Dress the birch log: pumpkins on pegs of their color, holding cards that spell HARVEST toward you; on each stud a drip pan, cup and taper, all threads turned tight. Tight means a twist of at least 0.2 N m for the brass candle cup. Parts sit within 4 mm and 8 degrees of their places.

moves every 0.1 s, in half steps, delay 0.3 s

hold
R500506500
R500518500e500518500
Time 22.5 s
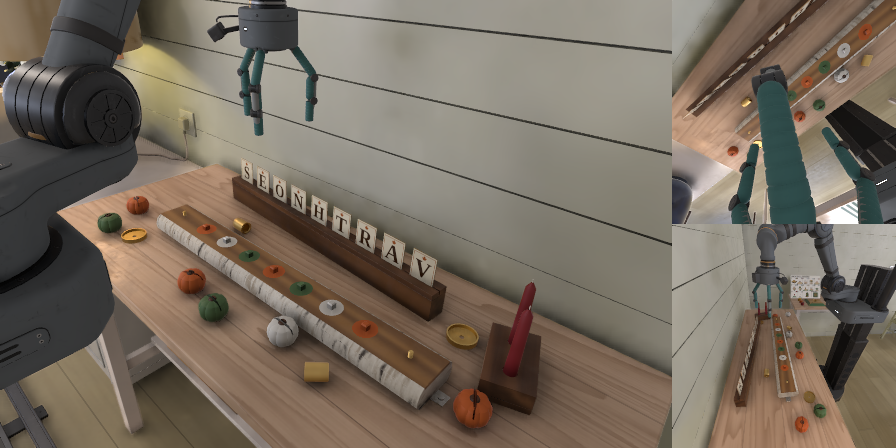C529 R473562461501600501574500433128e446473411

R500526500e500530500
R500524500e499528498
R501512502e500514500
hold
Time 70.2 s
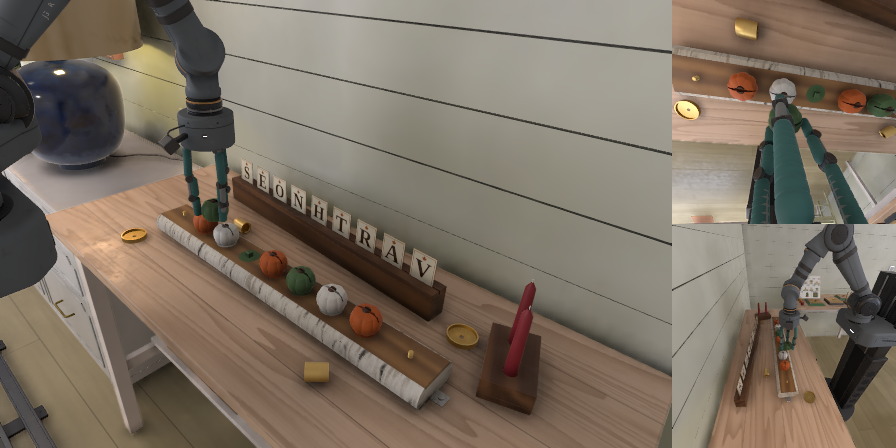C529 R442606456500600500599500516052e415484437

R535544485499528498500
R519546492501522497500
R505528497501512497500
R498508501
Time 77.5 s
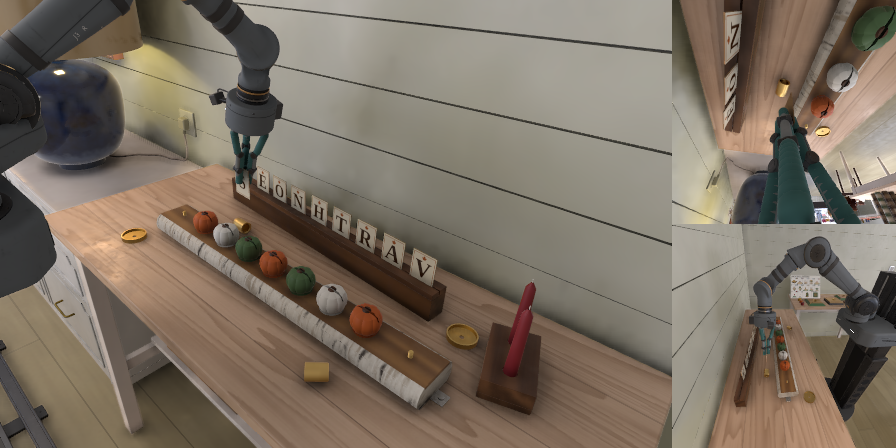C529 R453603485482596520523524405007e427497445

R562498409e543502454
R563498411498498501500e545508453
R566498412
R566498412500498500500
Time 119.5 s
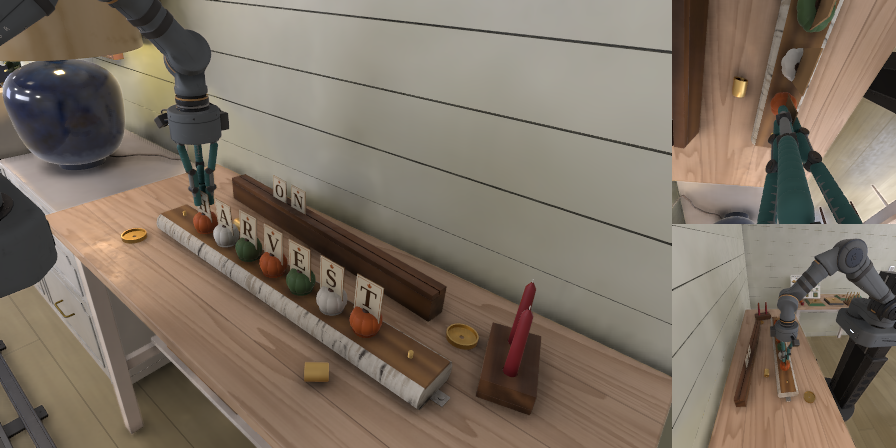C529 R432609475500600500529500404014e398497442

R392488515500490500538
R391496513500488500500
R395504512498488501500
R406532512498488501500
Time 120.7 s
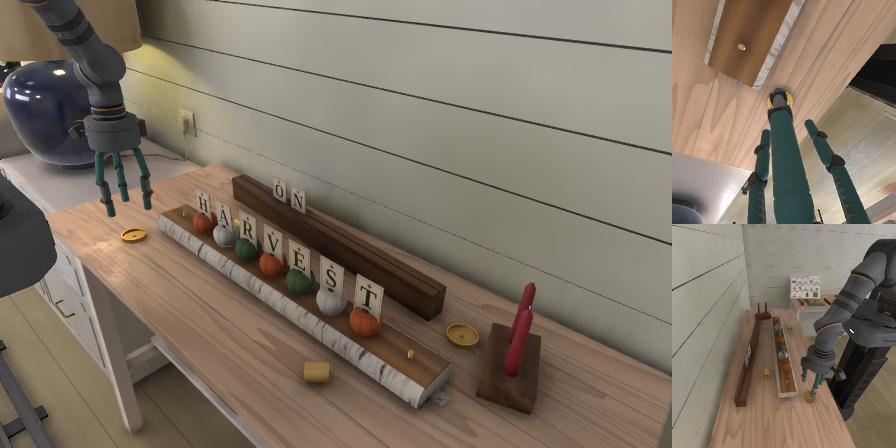C529 R386619481500600499551500414071e372498449

hold
R500524504
R498548508
R496552505
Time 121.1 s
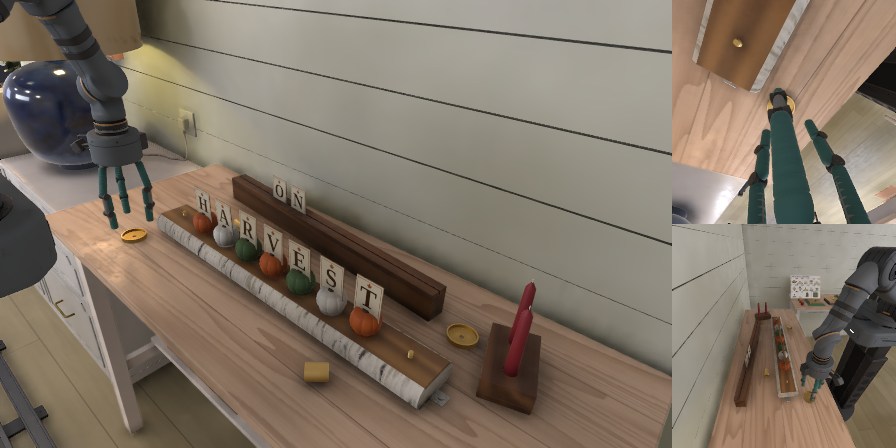C529 R386625481500600500553500415071e373502451

R499542503500500500478
R502524499
R502508499
hold
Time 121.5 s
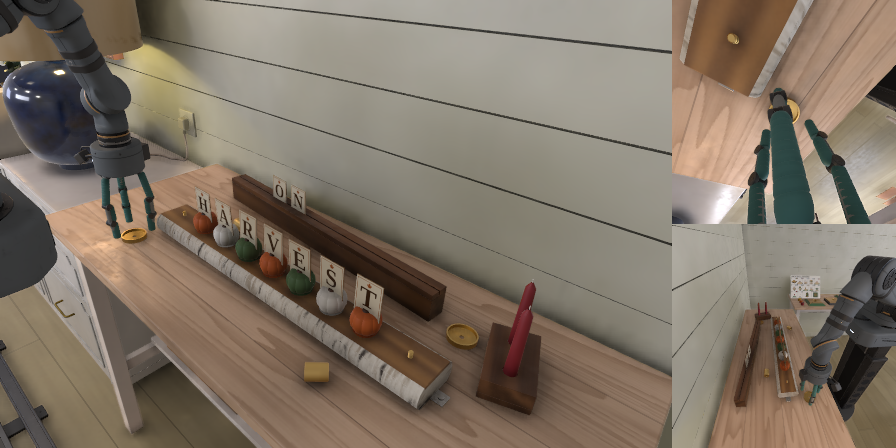C529 R386633482500600500553500415071e374508455

hold
hold
R500476500
R504452503
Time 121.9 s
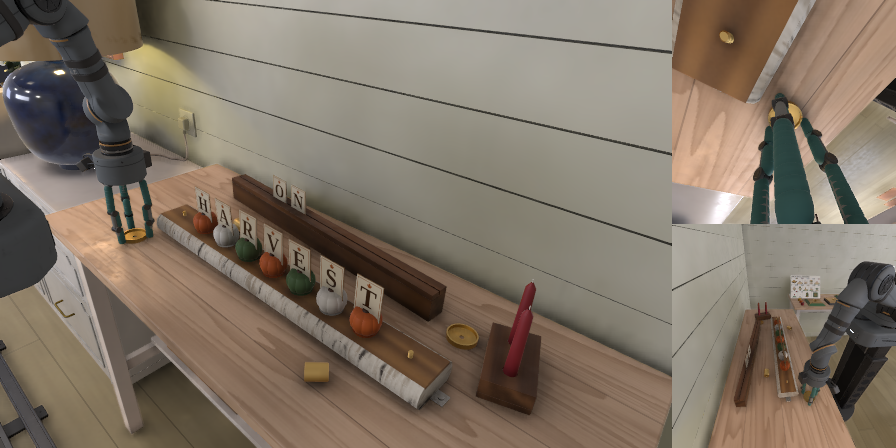C529 R386636482500600500553500415054e375510456

R519434506
R540430510500500500500
R562442519
R577458524
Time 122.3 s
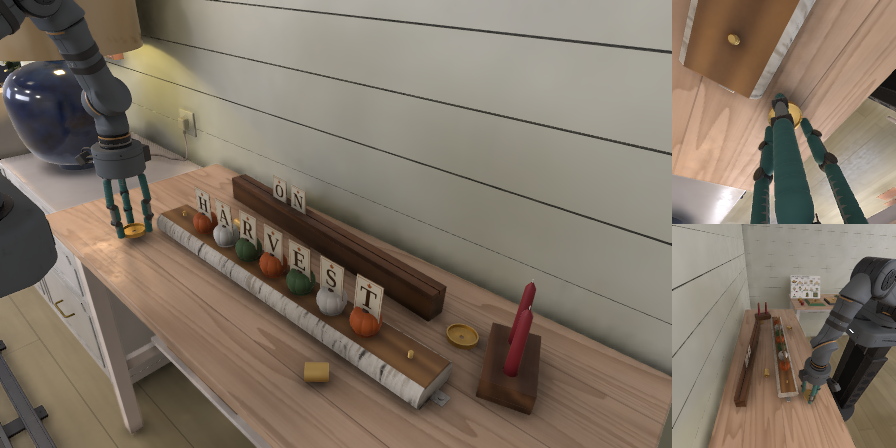C529 R386631482500600500553500415053e374506454

R582474526
R583484523
R570498519
R549508514
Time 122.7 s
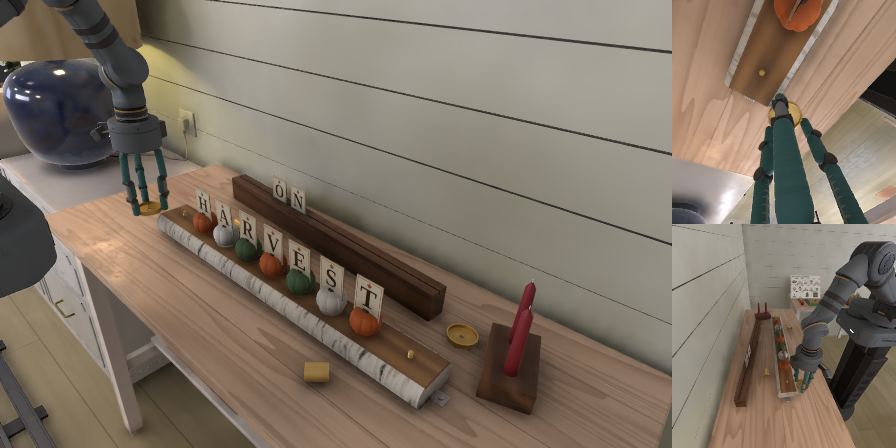C529 R399618486500600500553500415053e381499452

R524508507
hold
hold
R500500500
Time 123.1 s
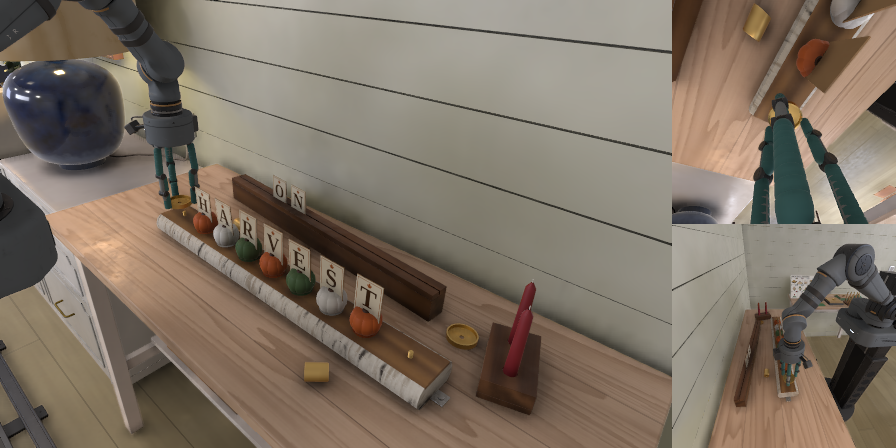C529 R413617490500600499553500415053e392501455

R501502502
R500516500
R499530498
R500534500e504524507
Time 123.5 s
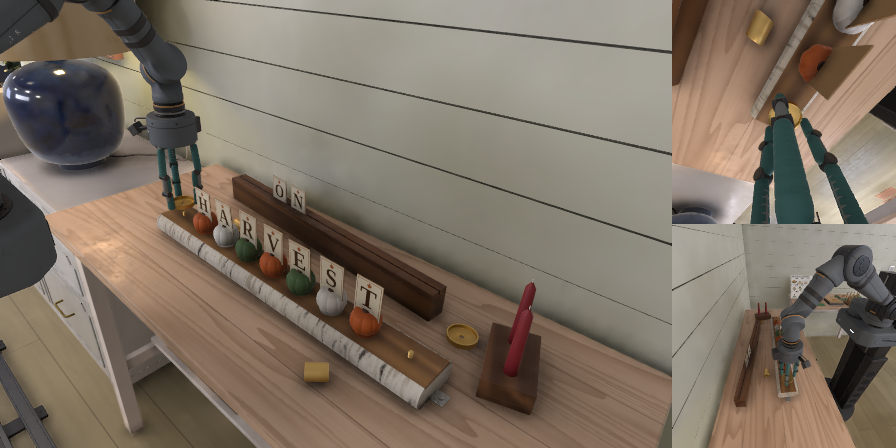C529 R415617490500600500553500415053e392502455

R500528500e499524503
R500516500
hold
hold
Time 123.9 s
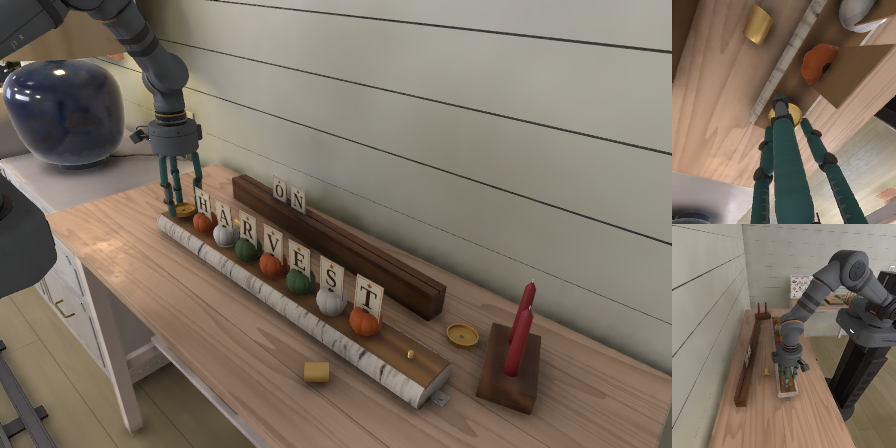C529 R415623490500600500553500415053e393505457

R500502500500500500510
R500502500500500500507
hold
hold
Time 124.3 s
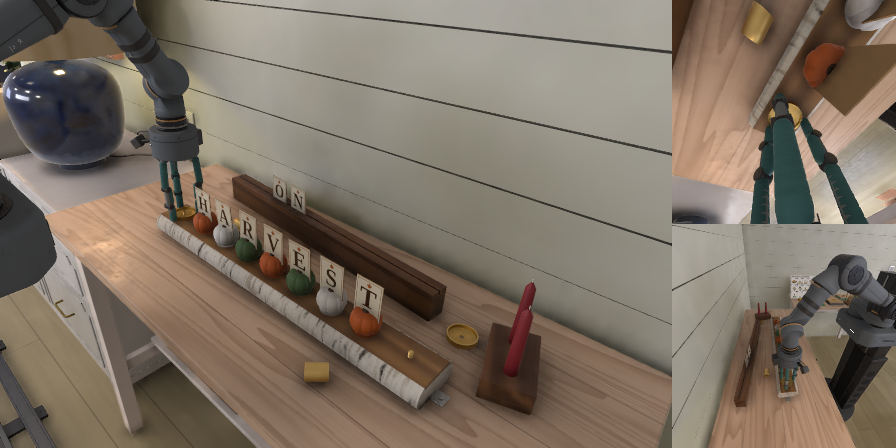C529 R415625490500600500553500415053e393507457

hold
R500498500
hold
hold
hold
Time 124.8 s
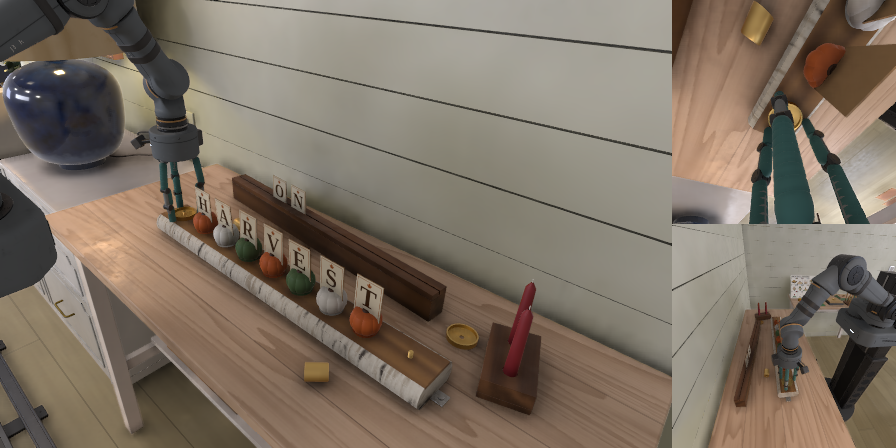C529 R415625490500600500553500415060e393507457

R500474500500492500505
R502446499500482500500
R502430499500474500500
R502428499501468502500
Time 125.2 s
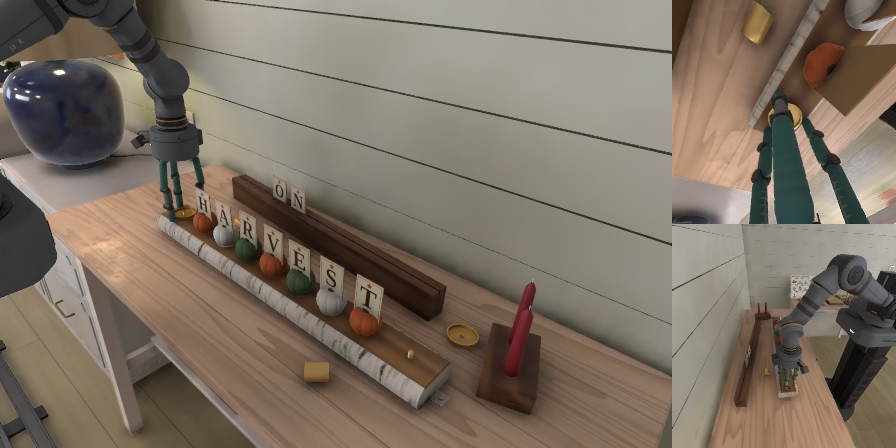C529 R415624490500600500553500415060e393507457

R505432502501464502500
R507438501498462501500
R510446501498462501500
R512452501500464500500
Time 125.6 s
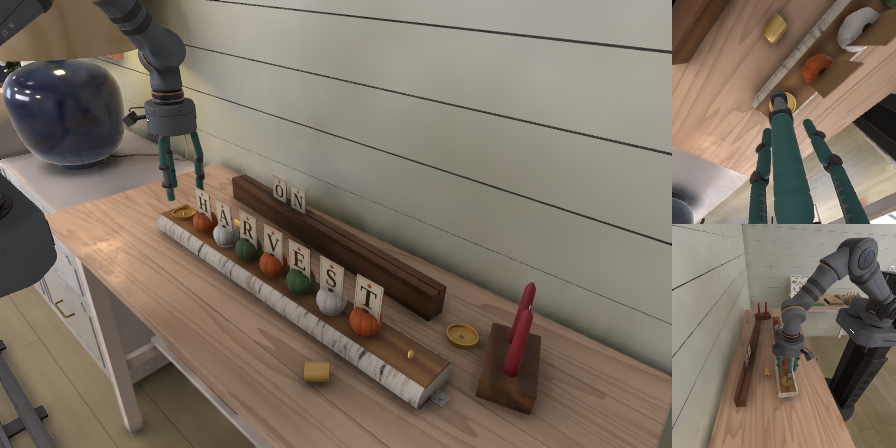C529 R415609490500600501570501429065e391497453

R519456501500464500500
R528462501498464501488
R539486501498464501500
R551512502500464500500
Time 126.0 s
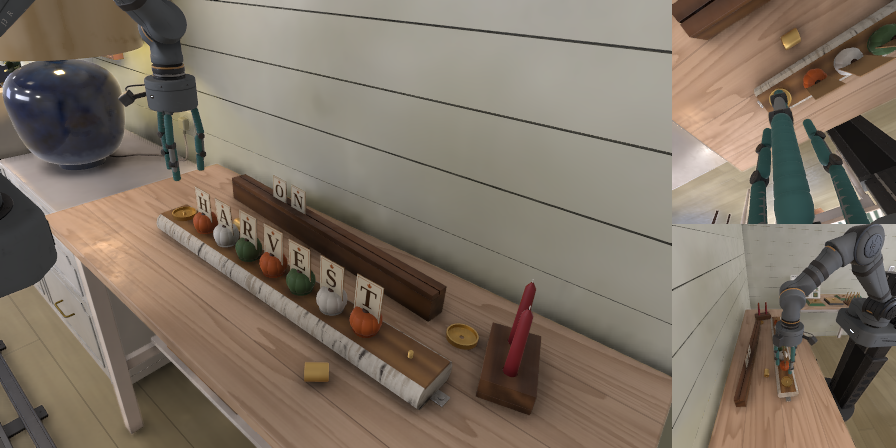C529 R417597490500600500588500452065e390490449

R558538503501464502500
R563556502501464502500
R565564503502464499500
R564566504502464499500
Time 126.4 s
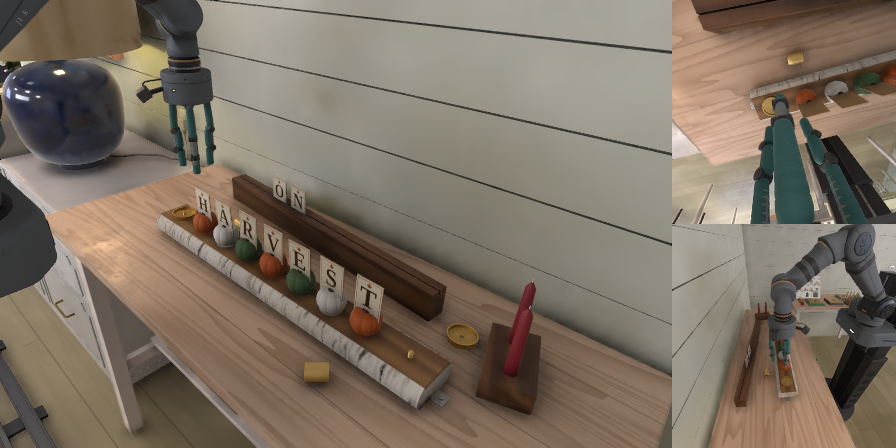C529 R427595490500600500598500478054e396490450

R558562503502464499500e551550518
R551556502502466499500e544548515
R541552500502472499500
R530546502502480499500
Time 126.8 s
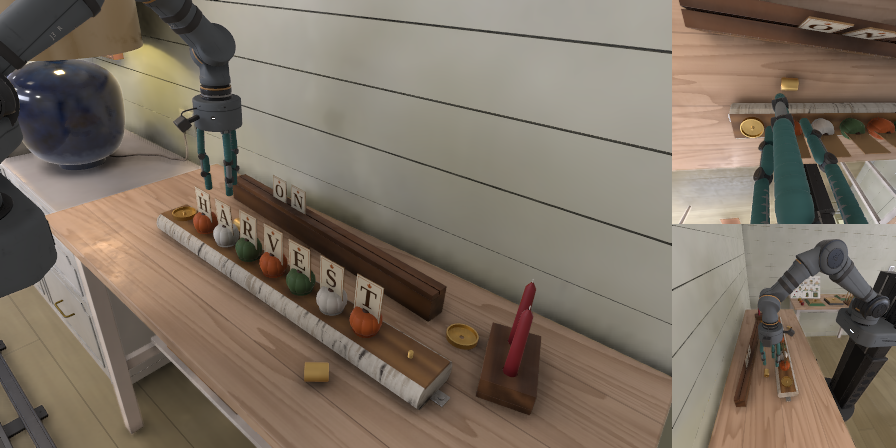C529 R441610491499600499600501506054e409499455

R514526501502490499500
R503508501
hold
hold
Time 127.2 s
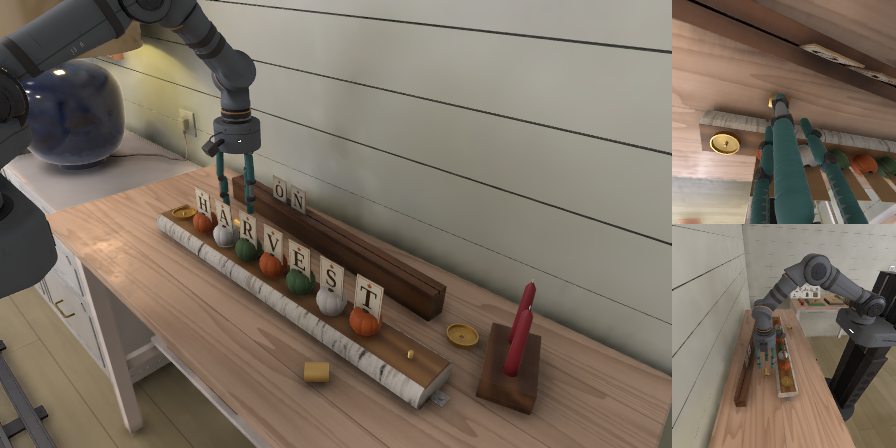C529 R449621491499600500597501525054e418508458

R505518497500500500500
R508538493
R507550492500498500500
R503552494
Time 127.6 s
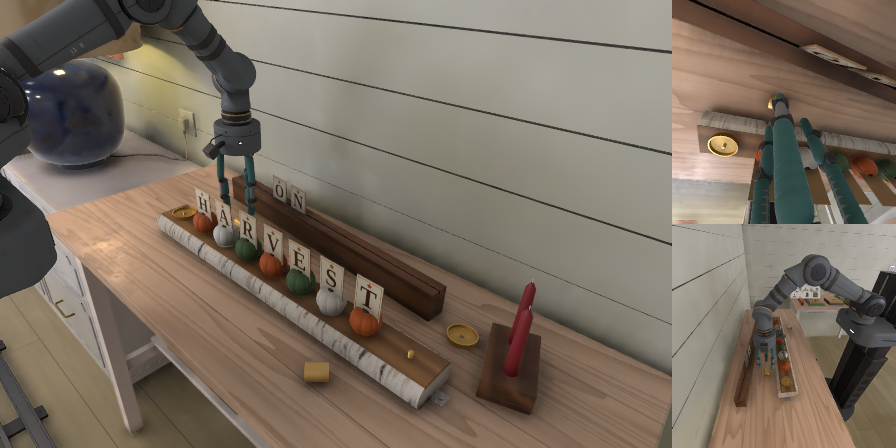C529 R449621491500600500597500526054e419509458

R501544497
R500534500500500500475
R501518502
R501506502
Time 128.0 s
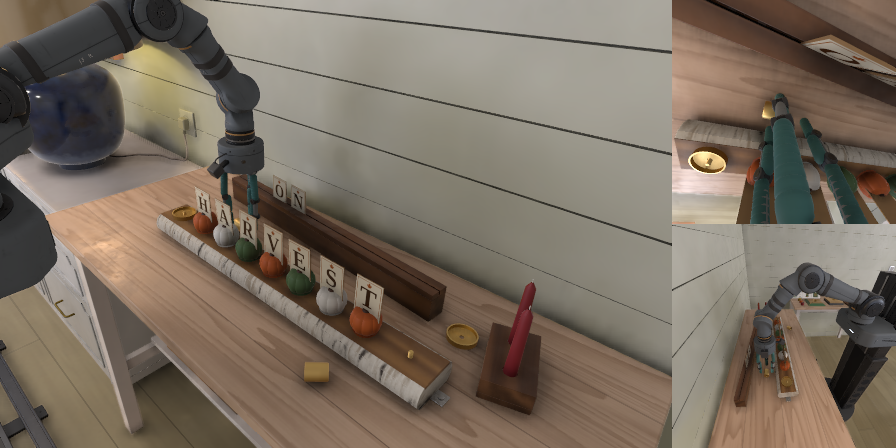C529 R451632490499600500596501526054e422516459

hold
hold
hold
hold
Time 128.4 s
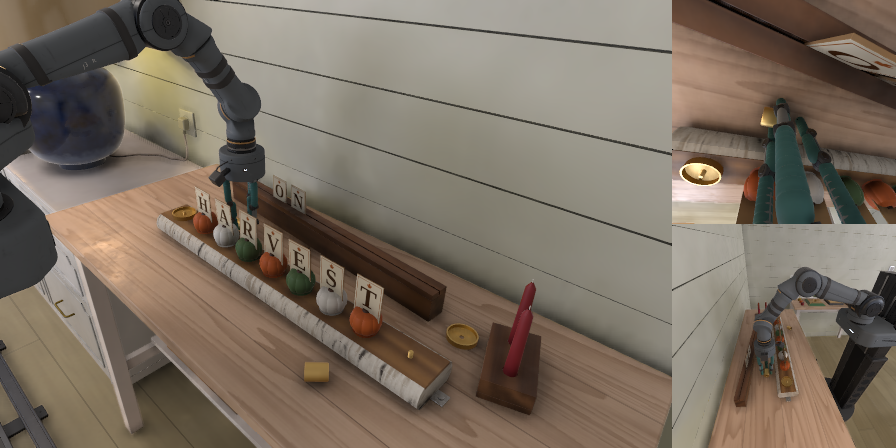C529 R451636490499600500596501526038e423519461

R500470500500500500493
R500440500499500498504
R501426497491494491500
R500426496480488484500
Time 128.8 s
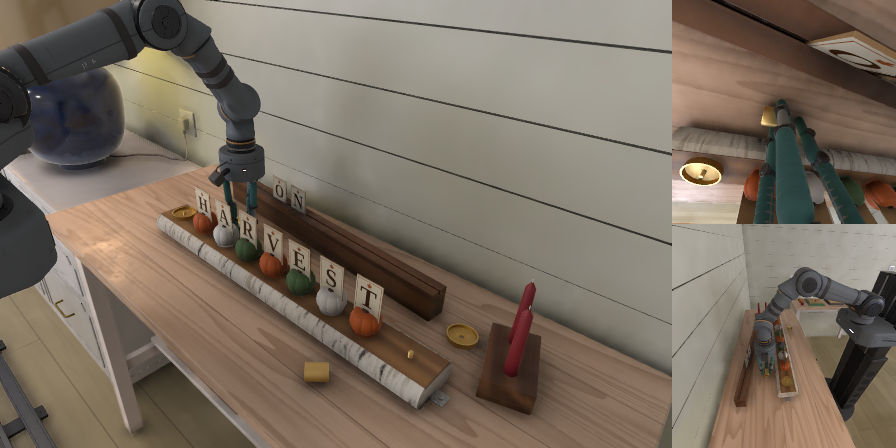C529 R451635490499600500596501526034e423519461

R502428499475486479500
R504430500474486478500
R505432497475484475500e448488517
R501432497477484474500
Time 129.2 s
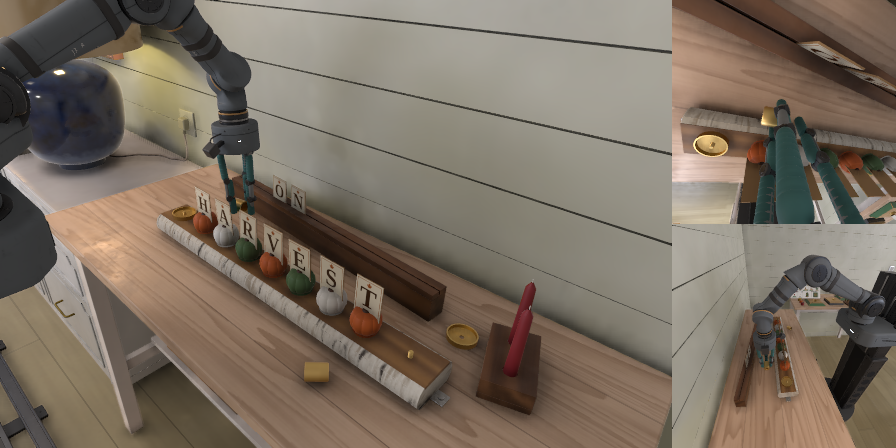C529 R451621489506600493595496531034e417509460

R490438499477484474500
R482444501479484473500
R475454500480484472500
R466462500480484472500
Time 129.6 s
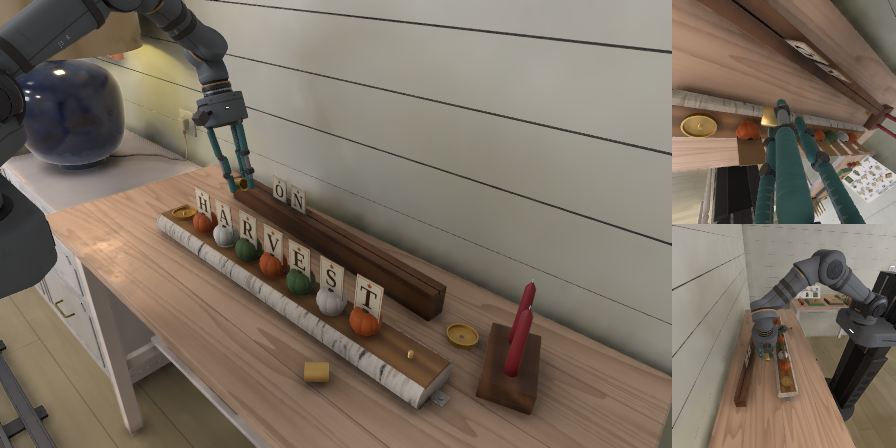C529 R451604489528593476588485545034e406505463

R461470503481484469500
R456476503483484468500
R452480503486484469500
R446482504487484471500
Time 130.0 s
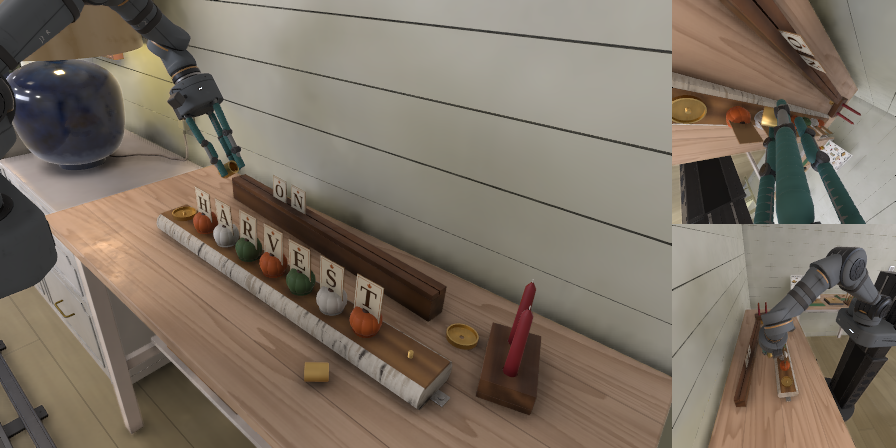C529 R446596489546583469580477556034e393503466

R443486504488484470500
R443492504490484469500
R447500504490484469500
R453504505490484469500
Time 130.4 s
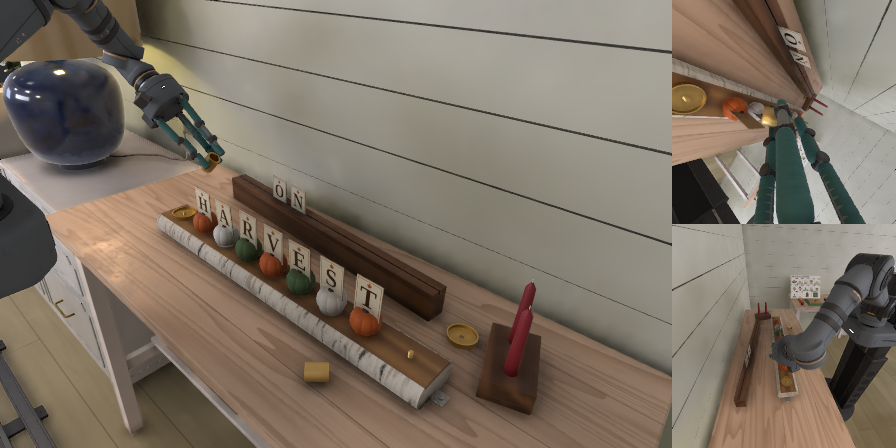C529 R433591490570564468563466570034e376506469

R459512504492484468500
R463518504494484469500
R471524505496482468500
R475530504497482470500
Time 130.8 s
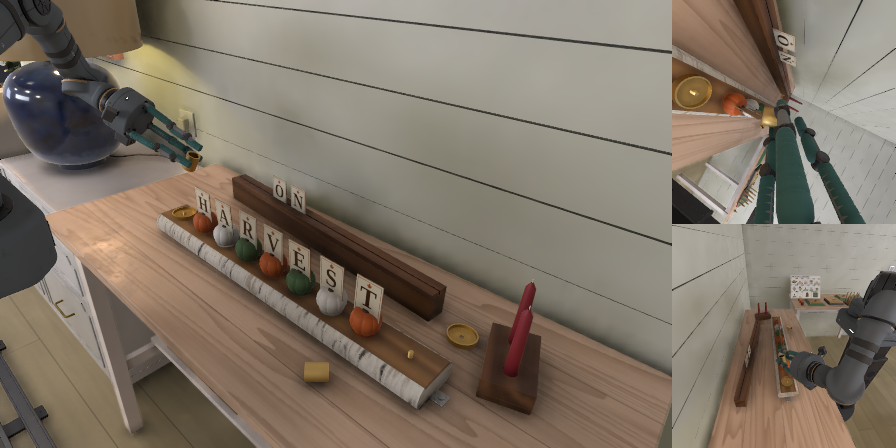C529 R422591491587542474544458579034e360513472

R481538503497482470500
R488542502499484469500
R495542503500486475500
R496536502501488481500
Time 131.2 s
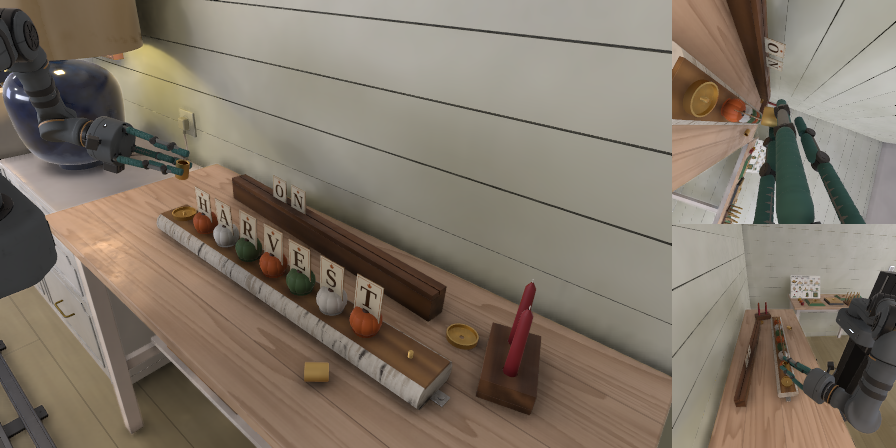C529 R416597492597519485522452585034e349529474

R498520501501492488500
R500506500
hold
hold
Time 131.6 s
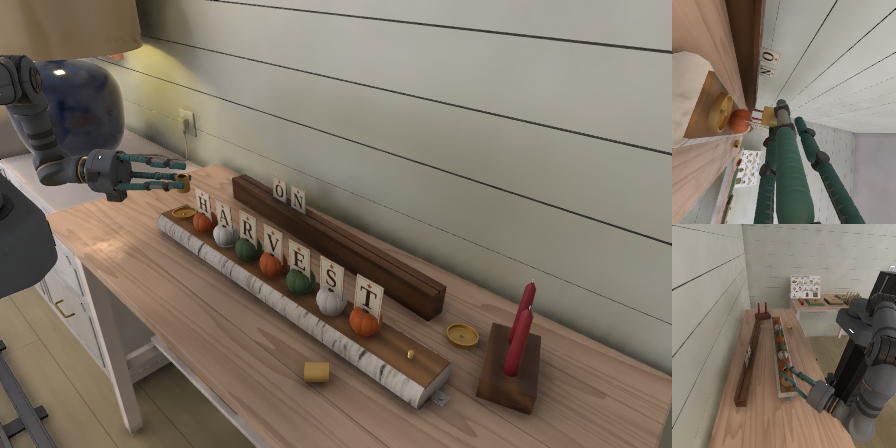C529 R414606492600501495505450586034e345549474

R499522494
R496542488503500501500
R496542488
R498534492503500501500
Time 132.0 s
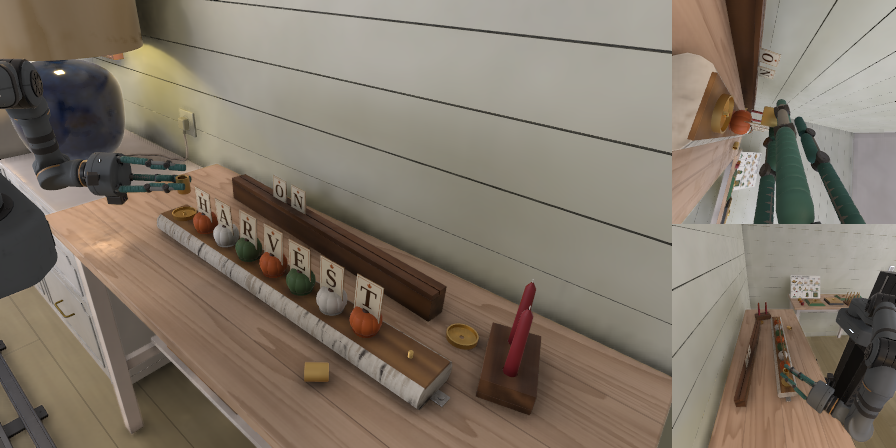C529 R414606492600500495504450586034e345551474

R500526496
R499520498
R500516500
R500516500
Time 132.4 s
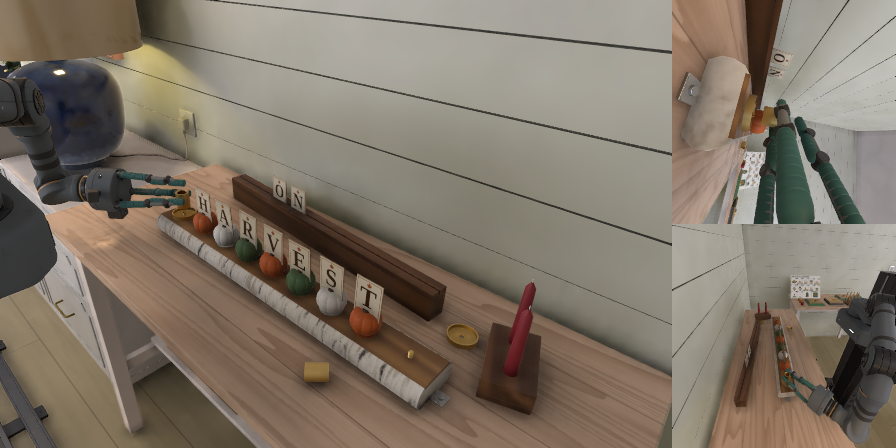C529 R414614490600500495504448585034e344559472

hold
hold
hold
R500500500500500500510
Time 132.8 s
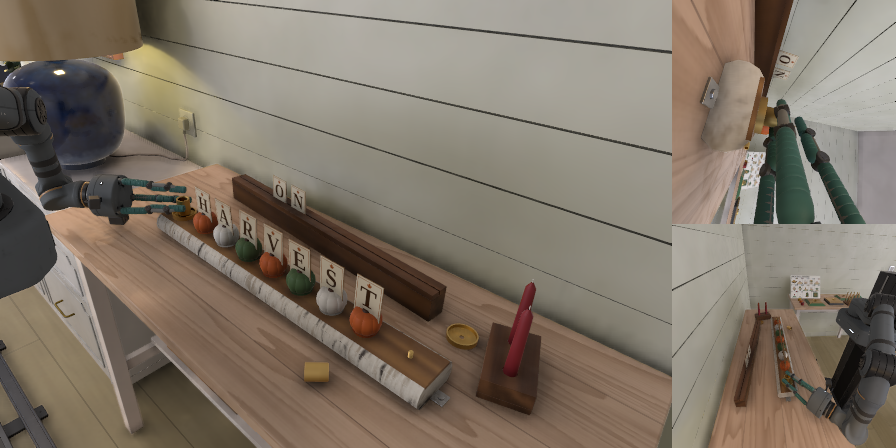C529 R413619490600500495504448585034e345564471

R500498500
hold
hold
hold
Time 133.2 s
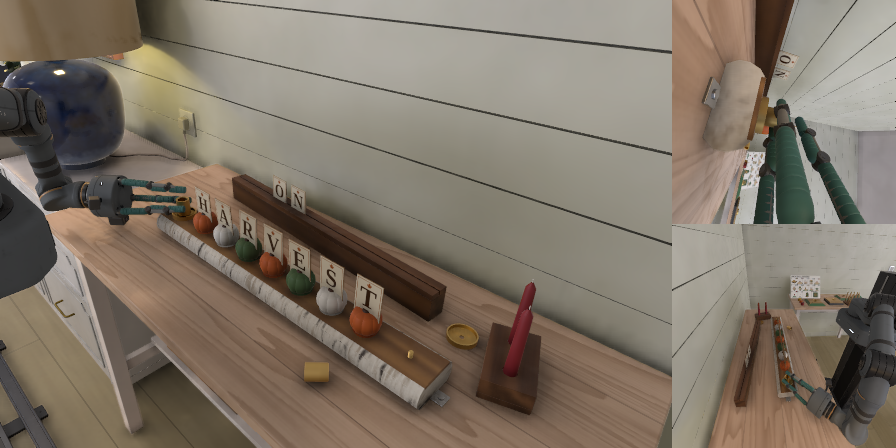C529 R413619490600500495504448585036e345564471

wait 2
R501500502499502510510e498476501
R503498501495506521500
R500496500492508527500
R500498500490510533500
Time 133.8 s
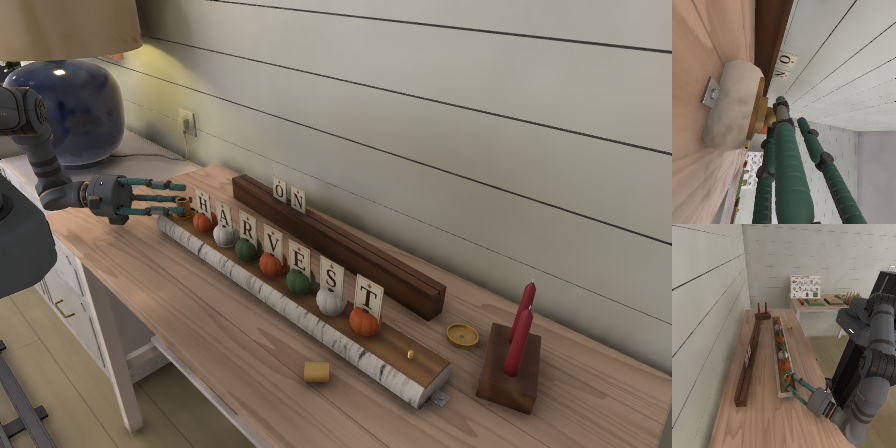C529 R413618490600500495504448585044e345564471

R501498502490510535500
R501498502490510537500
R502498499493510538500
R502498499495508537500
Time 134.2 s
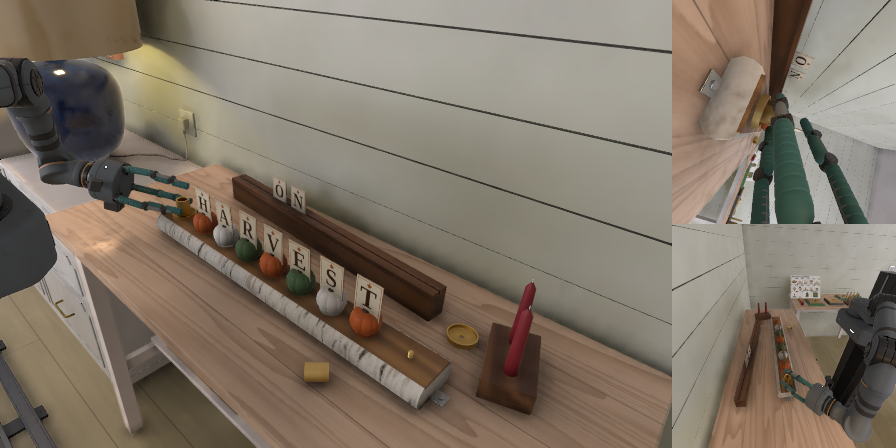C529 R414618490598519489519455587054e346550474

R503498501497508536500
R503500501498508538500
R502502499498506538500
R502502499499504537500
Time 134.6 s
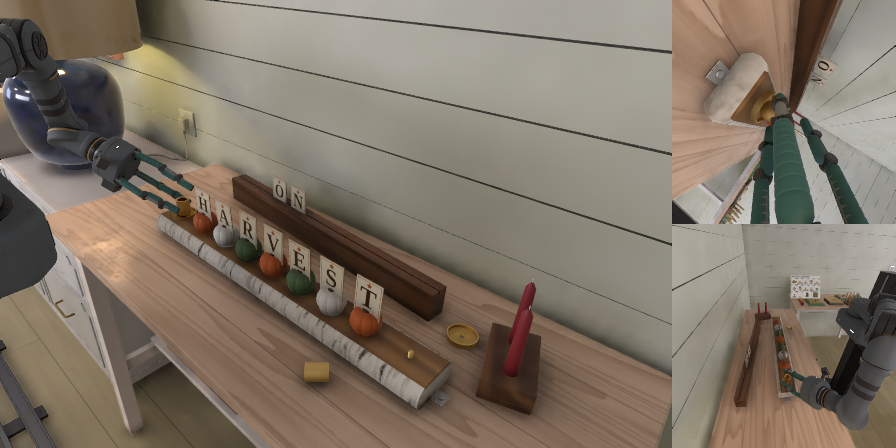C529 R414618490586548481537469588054e351533475

R502502499502504538500
R500502500503504539500
R502504499505504538500
R502504499505504538500
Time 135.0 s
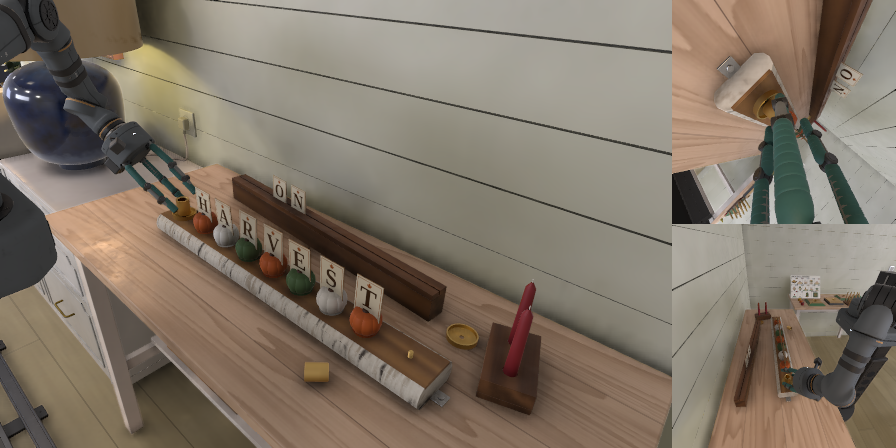C529 R414618490568570478547482586054e361520473

R500504500507502537500
R500506500509502538500
R499508498513502536500e556474477
R499508498515500535500
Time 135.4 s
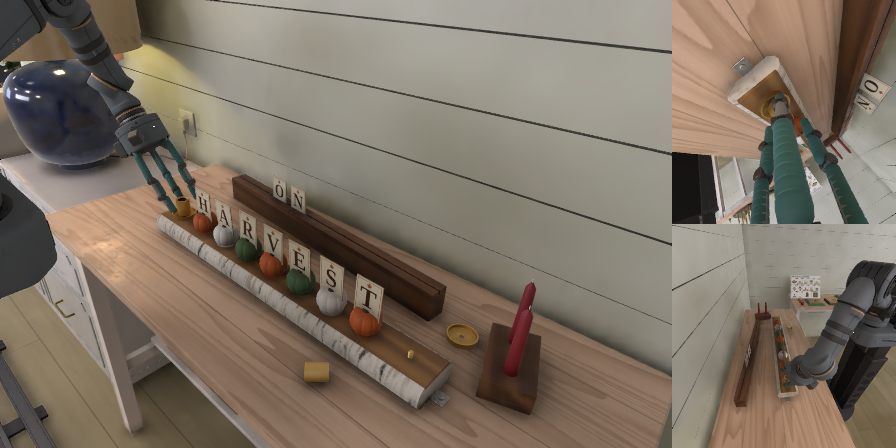C529 R414618490545587479553493585054e373509470

R499506498517500536500
R500506500516502534492
R500506500516500530500
R500506500513500525500
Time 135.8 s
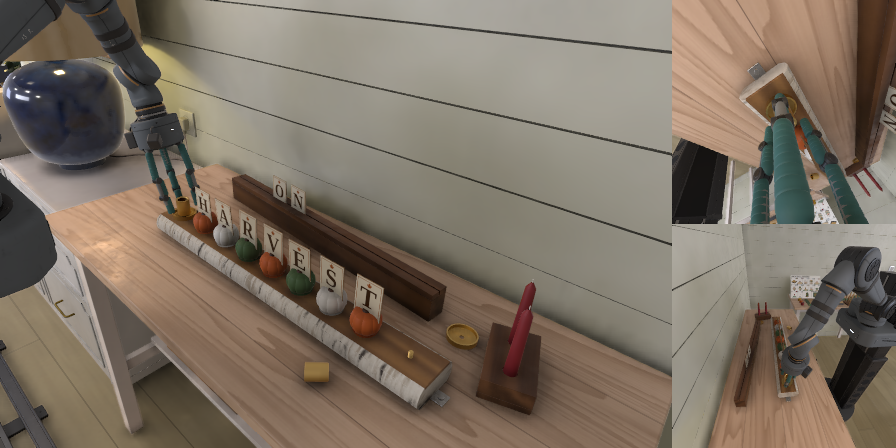C529 R414620490520597489554499584054e385502465

R499502498
R497502499502500504500
R496500500501500502500
hold
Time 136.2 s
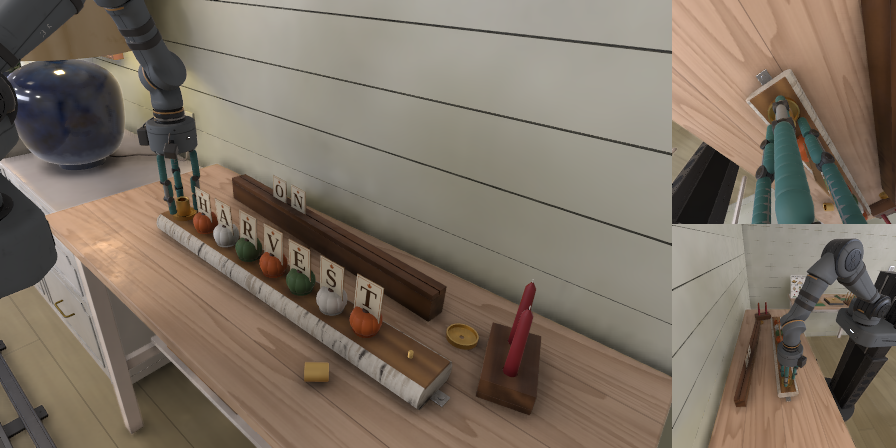C529 R415621490501600499554500584046e397499461

R502500499
R502502499500500500474
hold
R500500500
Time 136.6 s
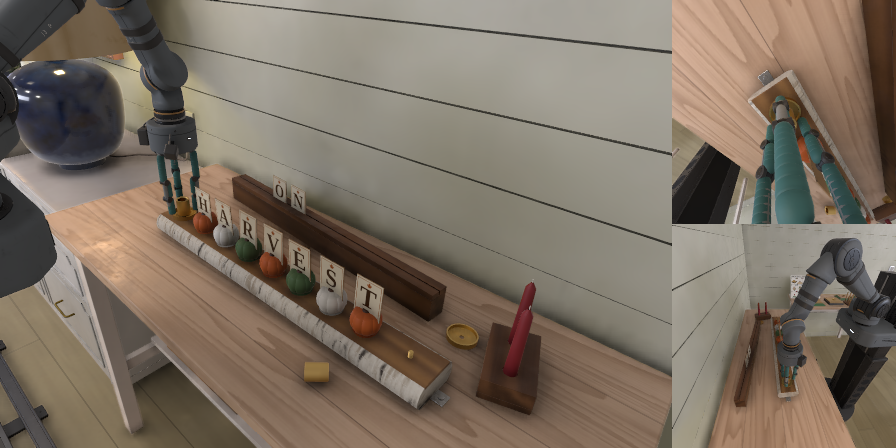C529 R414621490500600500554500584046e398498461

hold
hold
hold
R500500500500546500500
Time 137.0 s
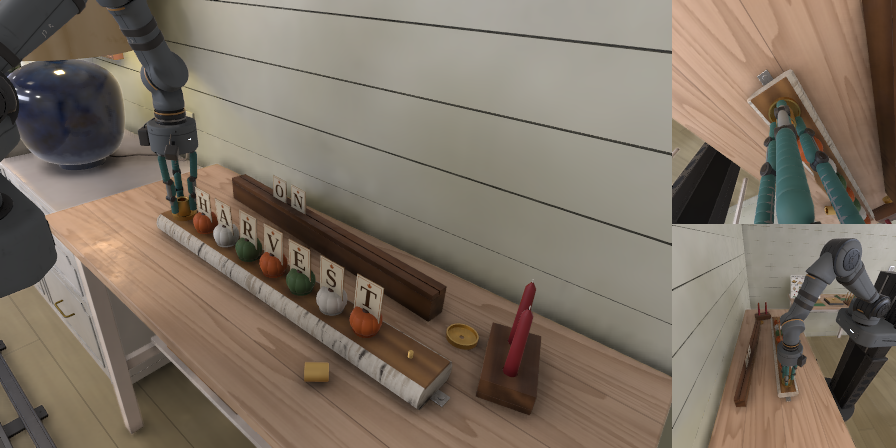C529 R415621490500600500554500584030e399498461

R500500500500592500500
R500500500499608498500
R500500500499608498500
R500500500500608500500
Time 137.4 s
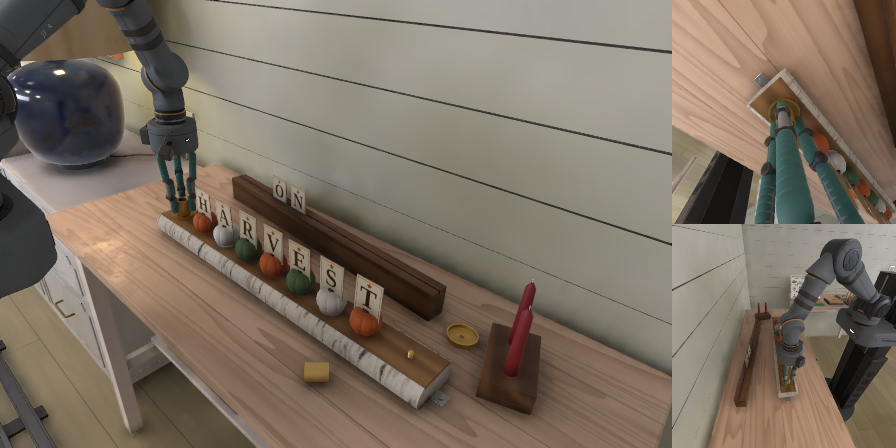C529 R415621490500600500573500569029e398499461

R500500500499608498500e487510493
R500500500497608499500
R500500500497608499500
R500500500499610498500
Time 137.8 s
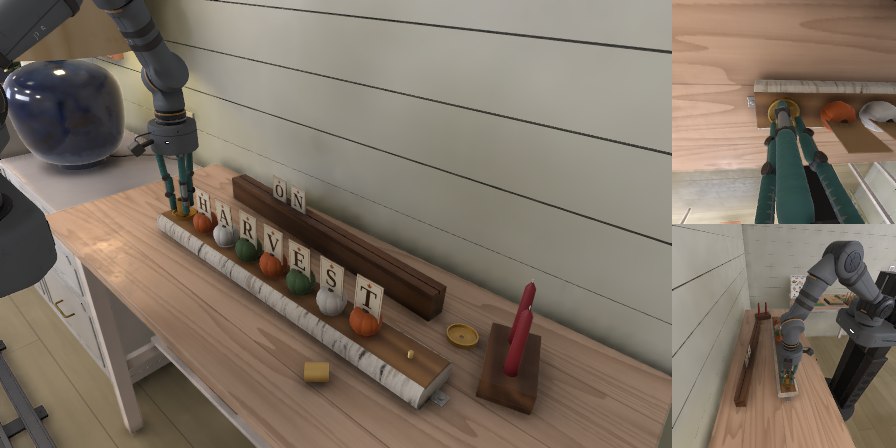C529 R415621490500600500600500493029e397499460

R500500500499610498500
R500500500499608498500
R500500500499608498500
R500500500498608501500e491514491
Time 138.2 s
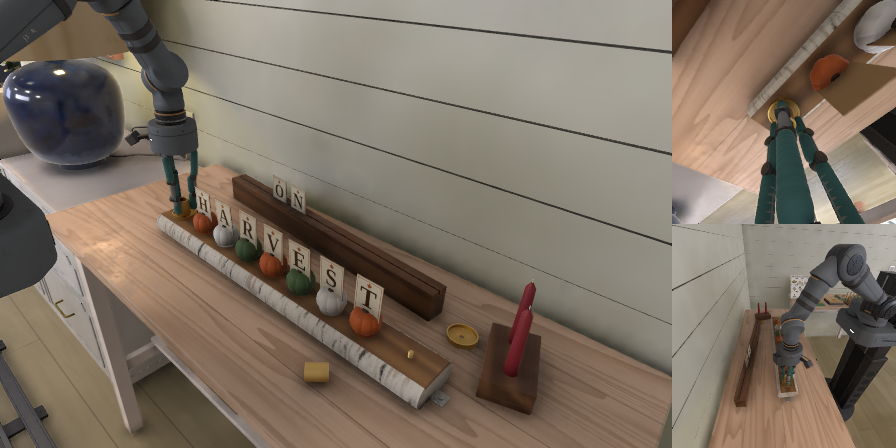C529 R415621490500600500561501421029e395501458

R501500502498608501500
R500500500499608498500
R500500500499610498500
R500500500497610499500
